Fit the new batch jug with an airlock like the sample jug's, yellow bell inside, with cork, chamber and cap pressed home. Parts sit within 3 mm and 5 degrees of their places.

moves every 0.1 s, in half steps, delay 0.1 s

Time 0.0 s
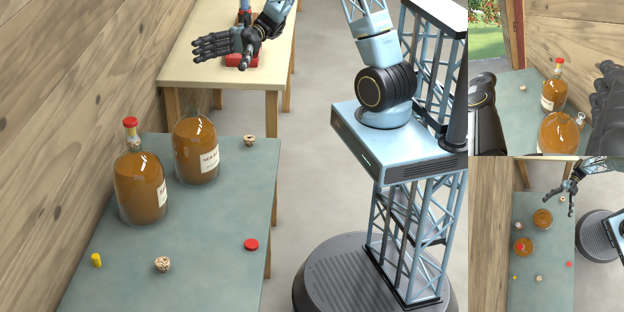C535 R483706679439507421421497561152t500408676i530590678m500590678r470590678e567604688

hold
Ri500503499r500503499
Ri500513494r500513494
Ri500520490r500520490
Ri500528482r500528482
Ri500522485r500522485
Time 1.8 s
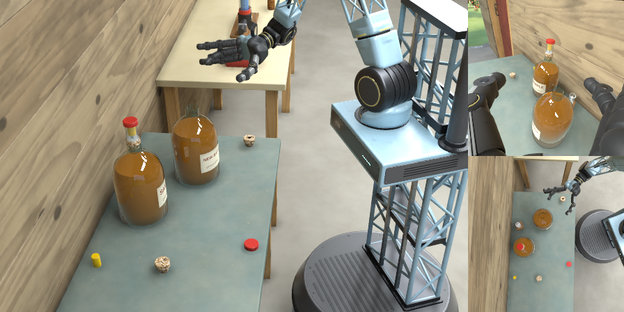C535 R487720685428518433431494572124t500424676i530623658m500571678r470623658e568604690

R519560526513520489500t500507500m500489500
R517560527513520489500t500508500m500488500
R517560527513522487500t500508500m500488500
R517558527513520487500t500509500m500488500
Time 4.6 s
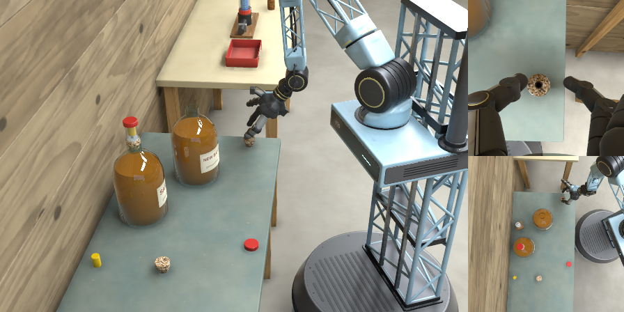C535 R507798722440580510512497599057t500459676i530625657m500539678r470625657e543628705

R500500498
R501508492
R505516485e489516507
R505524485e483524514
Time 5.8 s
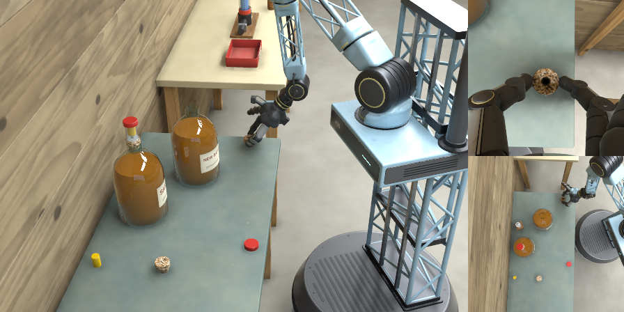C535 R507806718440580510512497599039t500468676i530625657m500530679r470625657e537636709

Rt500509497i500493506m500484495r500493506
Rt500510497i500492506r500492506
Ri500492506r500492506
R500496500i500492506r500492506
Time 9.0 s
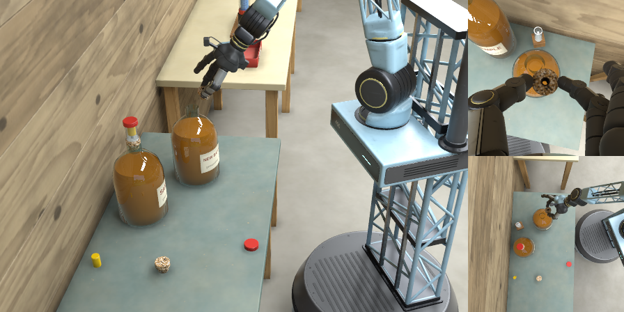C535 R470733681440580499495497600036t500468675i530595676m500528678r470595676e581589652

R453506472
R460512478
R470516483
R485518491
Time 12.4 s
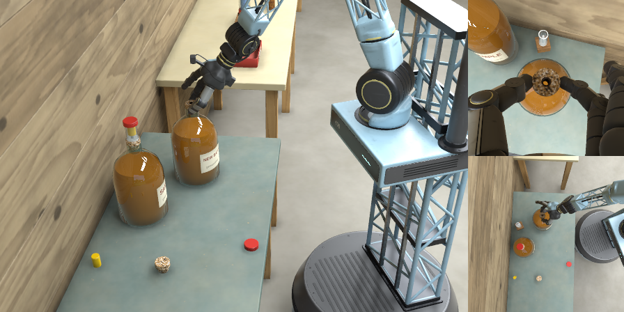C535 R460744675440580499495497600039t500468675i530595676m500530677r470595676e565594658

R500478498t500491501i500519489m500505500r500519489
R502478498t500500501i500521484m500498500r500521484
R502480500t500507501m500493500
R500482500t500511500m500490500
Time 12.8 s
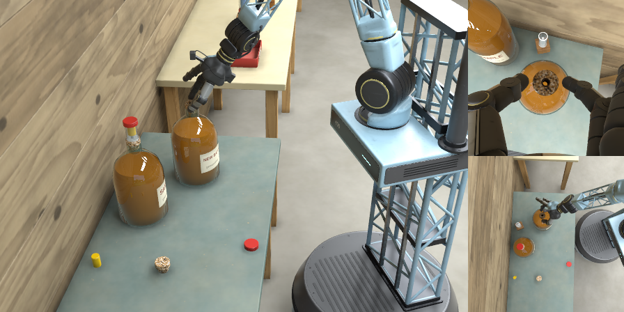C535 R460740675440580500495497600053t500460675i530615665m500536678r470615665e569593658

Rt500512500m500489500
Rt500504499i500501499m500494499r500501499
R500500500t500517495i500497503m500474491r500497503
Rt500501500i500501500m500499500r500501500
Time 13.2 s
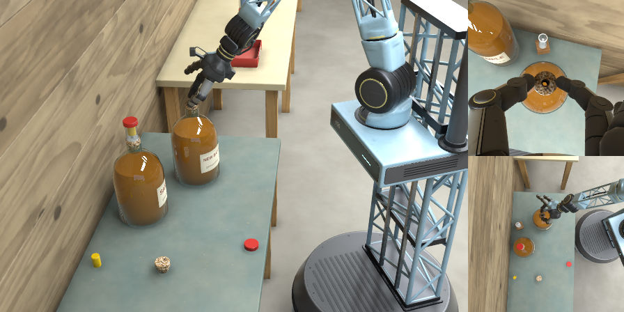C535 R460738675440580500495497600030t500471676i530624657m500525678r470624657e572592659

Rt500503501m500501502
R500502500t500509498i500498502m500489497r500498502
Rt500498502i500500499m500504502r500500499
R502504500t500499501i500500499r500500499
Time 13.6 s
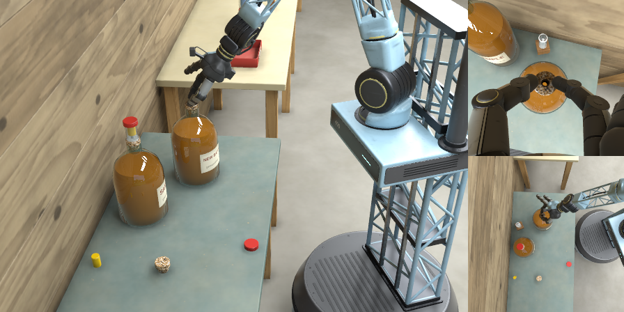C535 R460738675440580500495497600018t500477675i530625657m500518677r470625657e572592659

R500506500i500502498r500502498
R500506500
R500508500m500504501
R500512500t500499500
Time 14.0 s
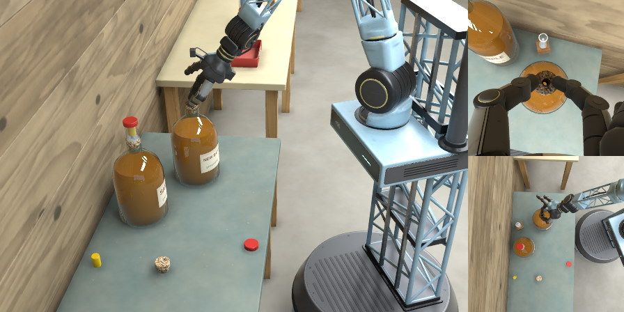C535 R460739675440580500495497600019t500477676i530625656m500519677r470625656e571592659

R500516500m500505502
R500520500t500498500m500505502
R500524500m500506503
R500528500
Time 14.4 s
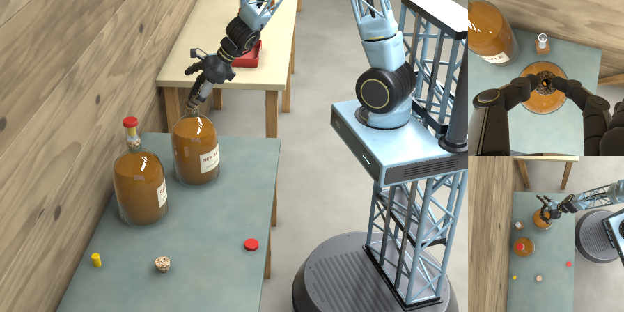C535 R460739675439579500495496600020t500476675i530625656m500519676r470625656e570592658

R500528500t500504499i500498502m500498501r500498502
Rt500513496i500494505m500486496r500494505
Rt500522492i500493506m500474490r500493506
Rt500525489i500492506m500467485r500492506
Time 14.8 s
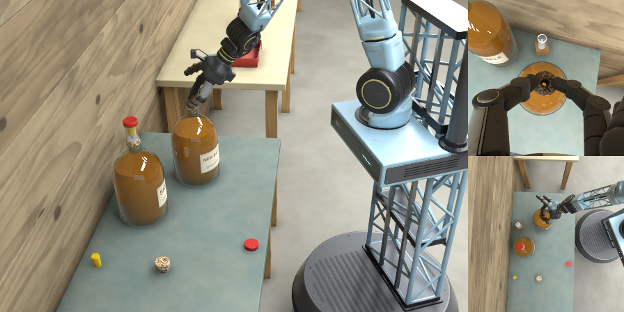C535 R460739675439579501495495600017t500477675i530623658m500518674r470623658e569593657

Rt500519492i500492506m500475489r500492506
R503514512t500489505i500506495m500519509r500506495
R503508512t500487506
R503502510t500482505m500521507
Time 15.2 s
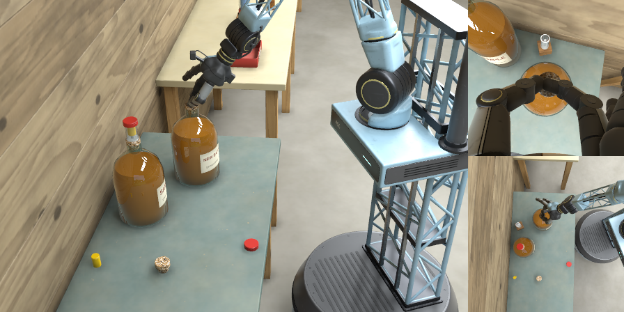C535 R459740674439579498494498600000t500485672i530616664m500504671r470616664e569593658

R503496506t500477504m500523505
R502492502t500473503m500530505e513498509
R496486502m500534504
R480486502500504500500t500493499m500527501
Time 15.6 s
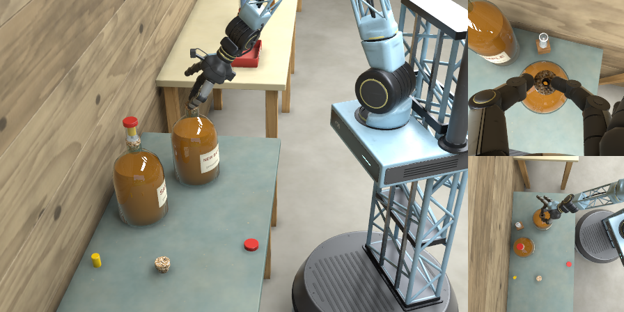C535 R460739675440580499495497600035t500465677i530624657m500524677r470624657e571593659

R461490496500508498500t500501499m500506500
R443506493500512496500m500496500e468518539
R431516497500514496500m500492500e451528553
R423528495500516496500m500494500e435536552
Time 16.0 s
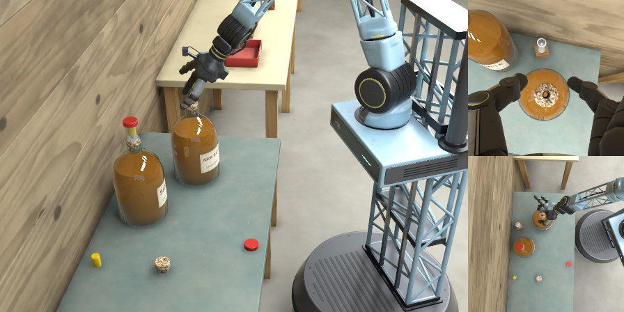C535 R453738674441581503500497600062t500459676i530624657m500543678r470624657e569594664

R413536492500520498500e418546546
R407546491500522498500t500503500
R407554493500522498500t500504499m500496499
R413562492500524498500t500513497i500496504m500482496r500496504
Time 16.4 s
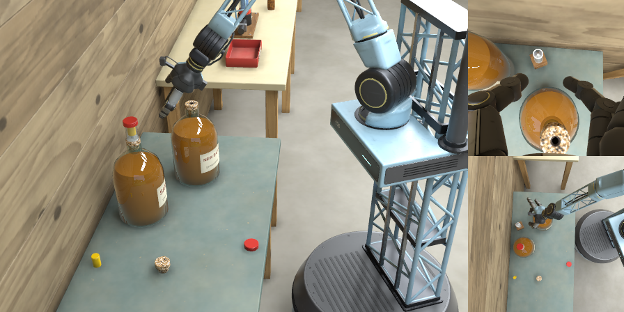C535 R435746673444582510514497599055t500460676i530624657m500538678r470624657e552604674

R421570493500526498500t500502500i500501500m500498500r500501500
R429578493500526498500t500499500
R437584492502526500500t500495501
R447588491502526502500
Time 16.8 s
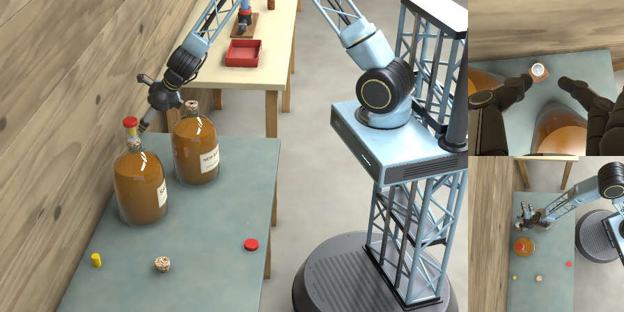C535 R419760672449584519531498595043t500466675i530624658m500532677r470624658e531618677

R459592494502526502500e419578496
R473582495500522502500
R486560497500516502500
R496534496502510502500
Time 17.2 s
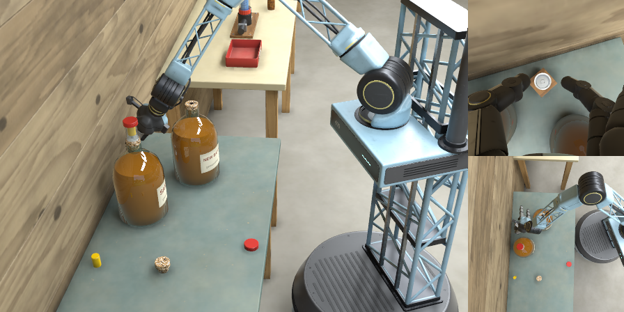C535 R410779671453583528547497588049t500463676i530624658m500535678r470624658e515634676

R500514498
hold
hold
hold
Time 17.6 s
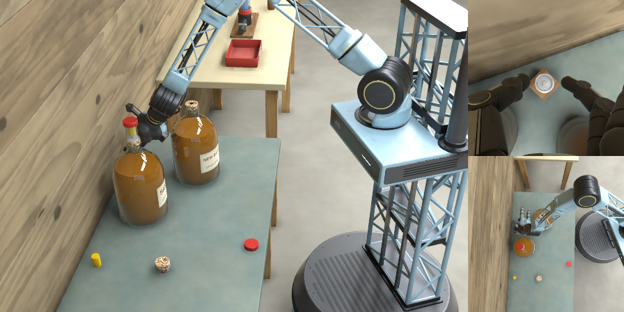C535 R409783670453583531551497586049t500463676i530624658m500535678r470624658e511638675

R502510500
R502518500
R502524500
R500524498t500501500m500498500
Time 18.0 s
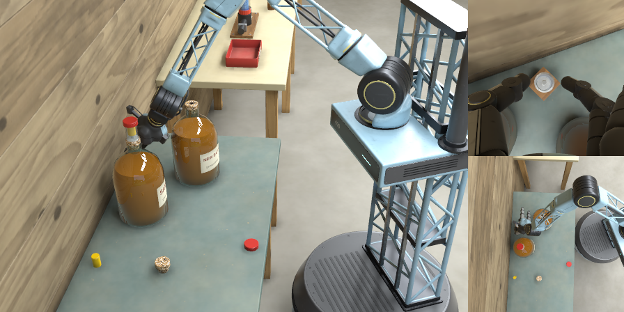C535 R409785670453583531551497586049t500463676i530624658m500535678r470624658e510639675

R500524500t500505500m500495500
R500520500t500508500m500492500
R500510500t500511500m500489500
Rt500501500m500497500
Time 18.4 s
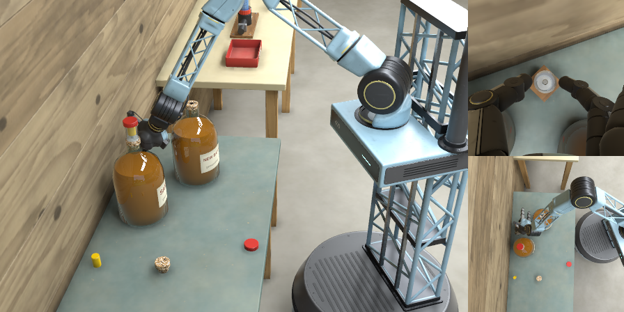C535 R409790670453583531551497586039t500467676i530624658m500529678r470624658e508642676

Rt500504499i500499501m500493498r500499501
Rt500507498i500495504m500488496r500495504
Rt500510497i500491507m500486495r500491507
Rt500510497i500491507m500486496r500491507
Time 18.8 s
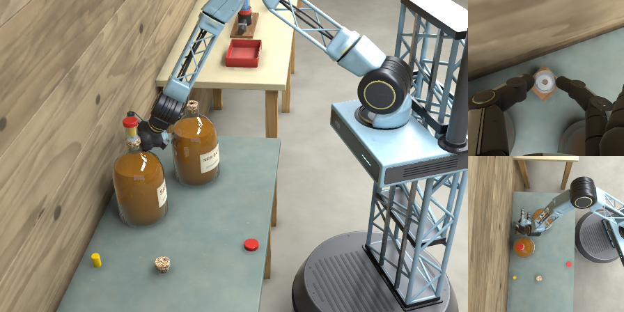C535 R409790670453583531551497586033t500470676i530621661m500526677r470621661e508642676

Ri500492506r500492506
Ri500492505r500492505
R500498500i500492505r500492505
R500484500i500492505r500492505
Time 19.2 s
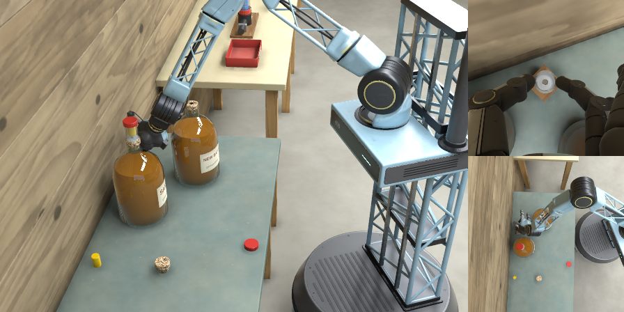C535 R409790670453583531551497586032t500471675i530610668m500526678r470610668e508642676

R500468500i500492505r500492505
R502456500i500492505r500492505
R502452500
R502438500e530462499
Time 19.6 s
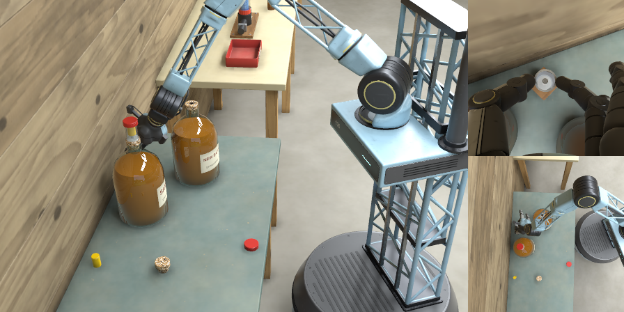C535 R409783670453583531551497586031t500471675i530601674m500525678r470601674e510638675

R506422497
R512406497500502500500
R520396498
R530392495500504500500
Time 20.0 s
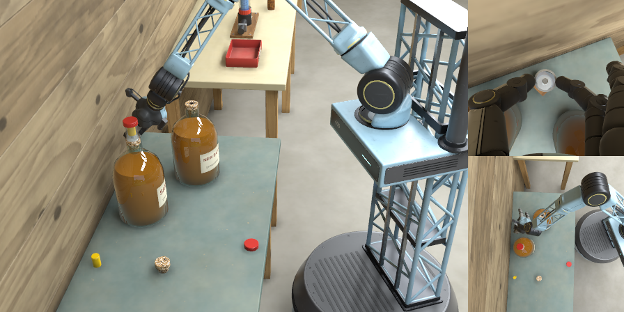C535 R411766670453583531552497585031t500471675i530599675m500525678r470599675e518628674

R540394494500504498500
R551400491498504498500
R561406488498506498500
R569414487500508498500
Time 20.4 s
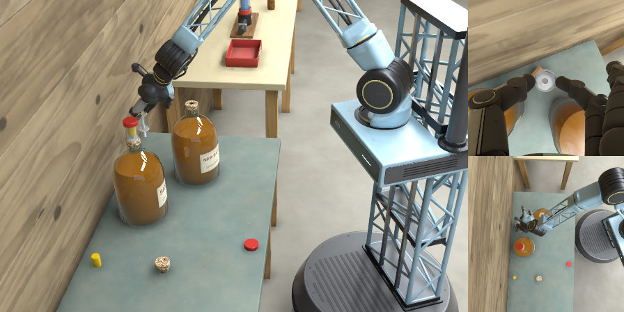C535 R420744668454583532554498584031t500471675i530599675m500525678r470599675e534613670

R577422485500508498500
R585430484500508498500
R591436483500508500500
R595444483500508500500
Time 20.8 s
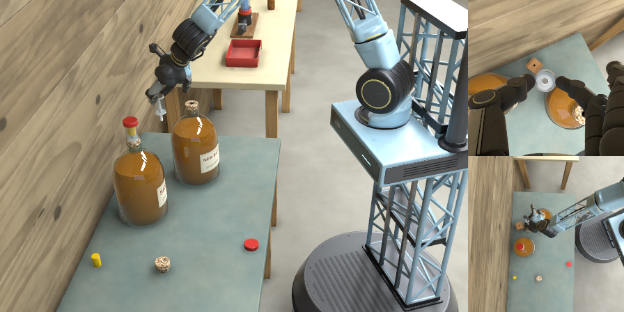C535 R437728665456583535559498581031t500471675i530599675m500525678r470599675e553600663

R599450481500508498500
R599458483500508498500
R593466483500508498500
R573478487502506498500
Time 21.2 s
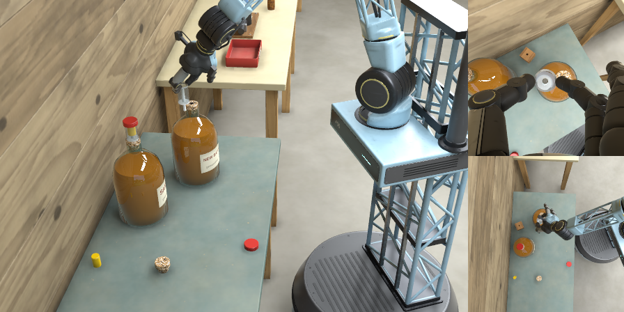C535 R457718662457583537563498577031t500471675i530599675m500525678r470599675e574590650

R550486493
R522496498500502498500
hold
hold
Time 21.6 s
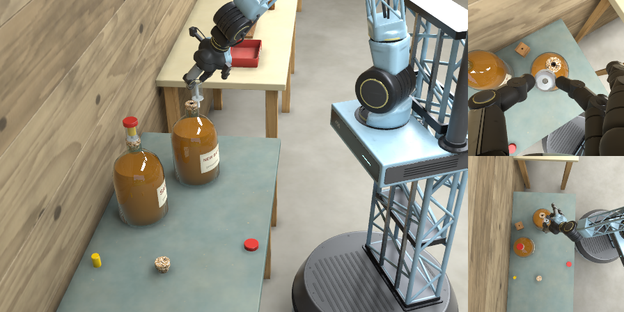C535 R466715660459582539565497576031t500471675i530599675m500525678r470599675e585587641

R500500500
R500498502
R494500517
R485502534
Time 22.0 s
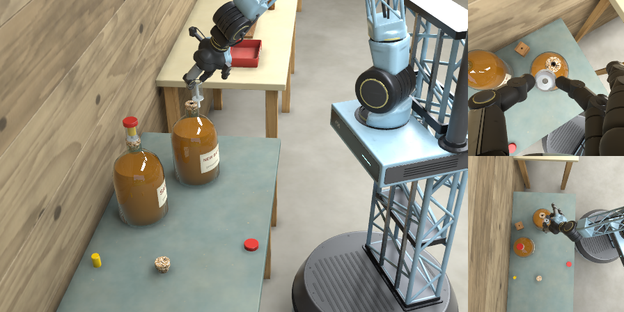C535 R466715661459583539565497576031t500471675i530599675m500525678r470599675e585587641

R478502548
R479502552
R482508546
R485512536
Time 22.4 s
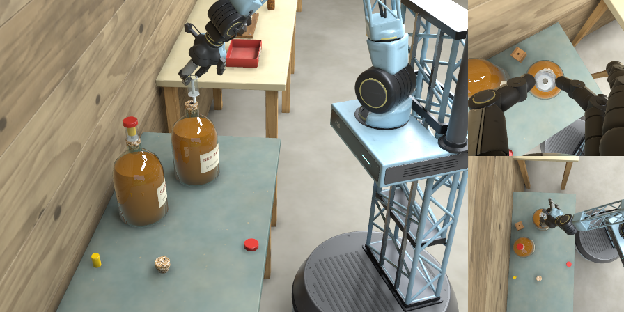C535 R462716670459583538565497576031t500471675i530599675m500525678r470599675e582588645

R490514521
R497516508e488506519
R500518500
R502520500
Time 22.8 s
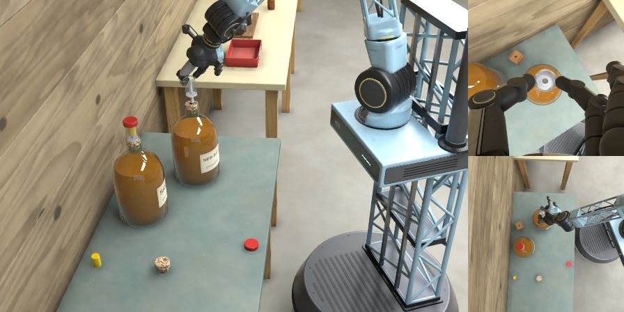C535 R460719674459583538565497576031t500471675i530599675m500525678r470599675e578589650

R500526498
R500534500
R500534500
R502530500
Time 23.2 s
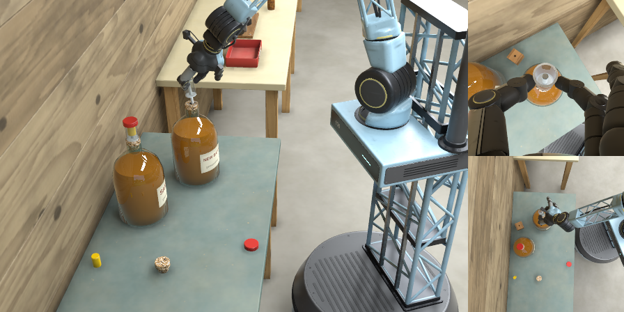C535 R460724674459583539565497576024t500473674i530599675m500521676r470599675e575590652

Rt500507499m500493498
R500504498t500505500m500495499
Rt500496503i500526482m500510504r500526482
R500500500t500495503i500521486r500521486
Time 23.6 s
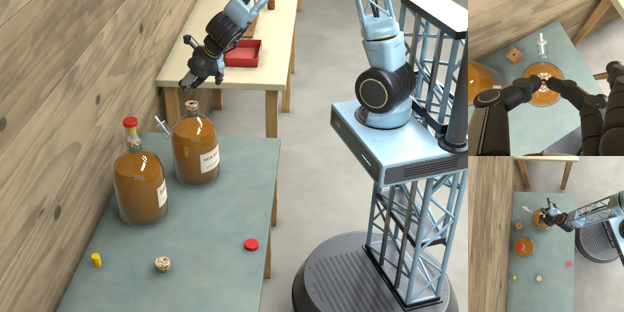C535 R460727674459583538565497576006t500481673i530599675m500510673r470599675e573591654

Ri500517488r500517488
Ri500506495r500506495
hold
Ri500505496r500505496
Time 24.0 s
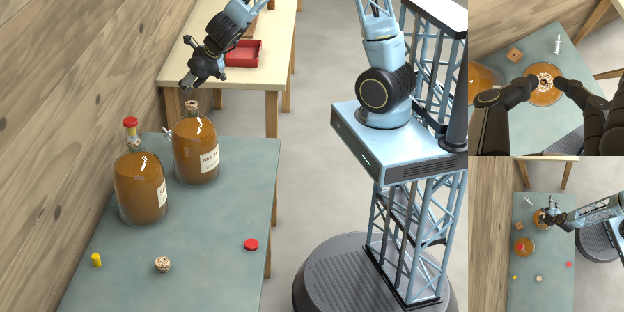C535 R460727674459583538565497576022t500476676i530619662m500522678r470619662e573591654

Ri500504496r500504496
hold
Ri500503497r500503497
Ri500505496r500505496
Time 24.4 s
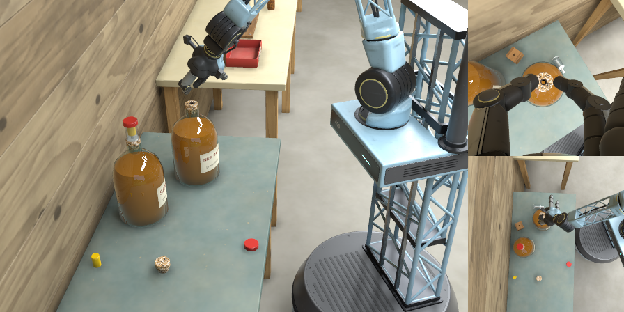C535 R460727674459583538565497576022t500476676i530621660m500522678r470621660e573591654

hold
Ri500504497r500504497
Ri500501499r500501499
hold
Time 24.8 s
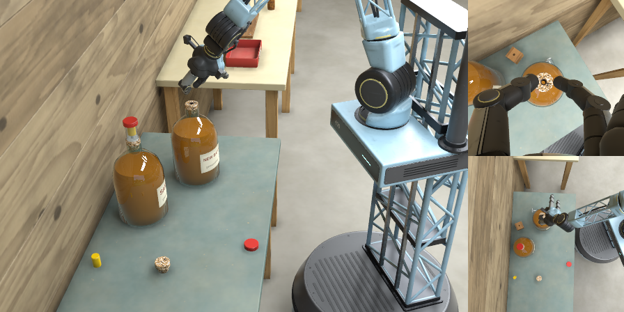C535 R460727674459583538565497576022t500476676i530626656m500522678r470626656e573591654

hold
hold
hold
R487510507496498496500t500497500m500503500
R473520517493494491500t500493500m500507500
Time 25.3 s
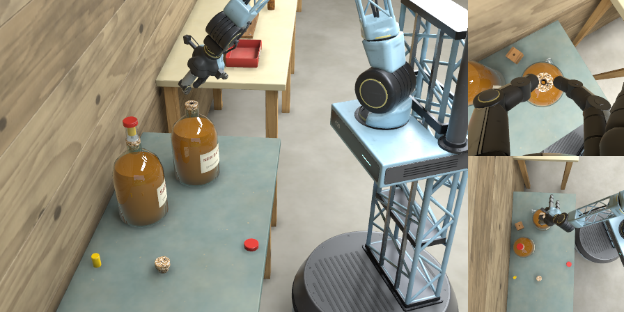C535 R460727674459583538565497576022t500476676i530623658m500522678r470623658e573591654

R457536530489490485500t500490500m500510500
R447544537486488481500t500489500m500511500e440540582
R446552539484486479500
R451556539484486479500
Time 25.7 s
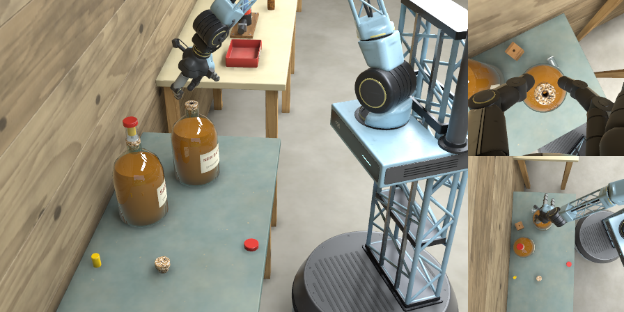C535 R452734679466589530560496580040t500468676i530623658m500531678r470623658e563597666

R455556536486486479500
R459560536486486479500
R461564534486486477500t500499500
R465568533488486477500
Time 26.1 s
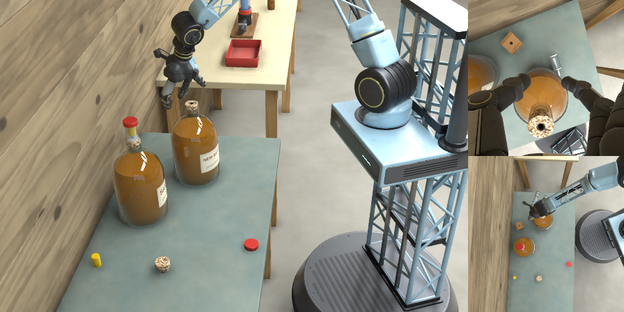C535 R443746686478596517551496586049t500463676i530623659m500535678r470623658e550611687

R469568531488486477500
R473574529488484477500
R477582530488482475500
R483588528489482473500
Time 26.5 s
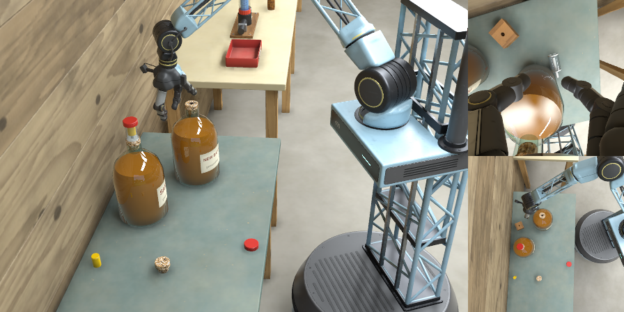C535 R436761693495600506540496591049t500463676i530623659m500535678r470623659e537631703

R488588523491482471500
R496588520491482471500
R504590518493482471500
R511588515493482473500e444590499
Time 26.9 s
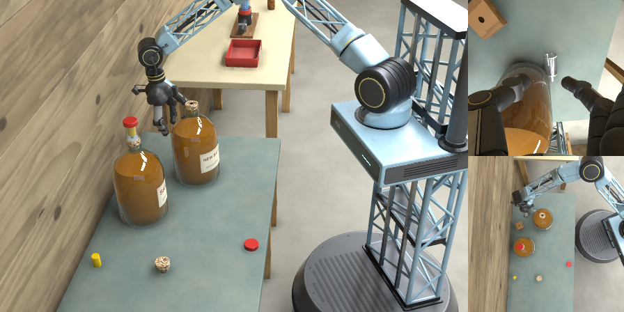C535 R434779698516599499527497596049t500463676i530623659m500535678r470623659e523654711

R517582508496482474500
R517568506498484480500
R514548503499488486500
R510524501499494492500
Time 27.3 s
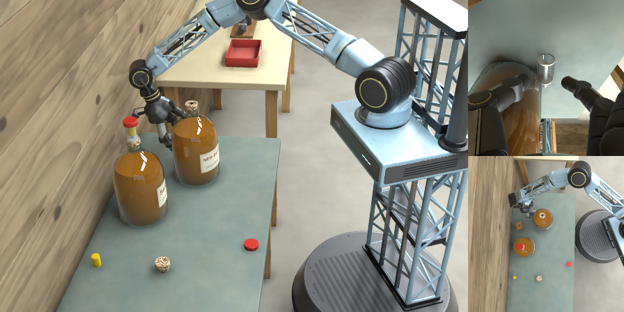C535 R438796700534594498514497599049t500463676i530623659m500535678r470623659e512672710

hold
hold
hold
hold
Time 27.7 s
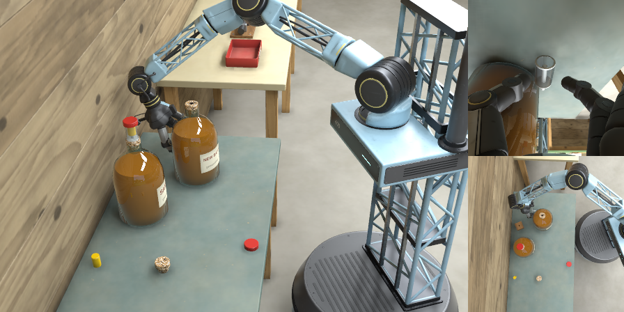C535 R439800700538593499511497599049t500463676i530623659m500535678r470623659e511675710

R500502500
R496512500
R492524499
R492530499
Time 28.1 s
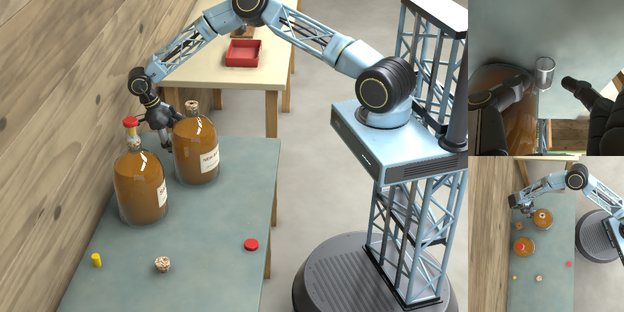C535 R438801700537593499511497599049t500463676i530623659m500535678r470623659e510675710

R496530500
R500528500
R500524498
R500514498
